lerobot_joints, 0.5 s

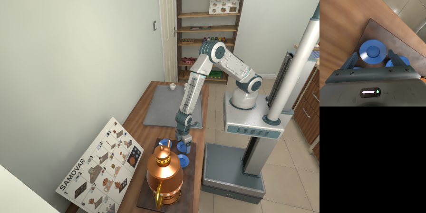R joints -36 45 13 108 -20 29 22, 401 352 45, 0 0 -100, -64 77 0, 93. Torso joints 564. Camera 304 965 827, 27 -75 -61, -96 -28 -8
{"j1.pos": -35.5, "j2.pos": 45.1, "j3.pos": 13.3, "j4.pos": 107.9, "j5.pos": -19.5, "j6.pos": 29.0, "j7.pos": 22.2, "grip.pos": 85, "t1.pos": 564.4}

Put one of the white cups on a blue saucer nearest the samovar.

{"j1.pos": -24.0, "j2.pos": 37.9, "j3.pos": 13.1, "j4.pos": 116.3, "j5.pos": -17.4, "j6.pos": 27.6, "j7.pos": 17.1, "grip.pos": 85, "t1.pos": 564.4}
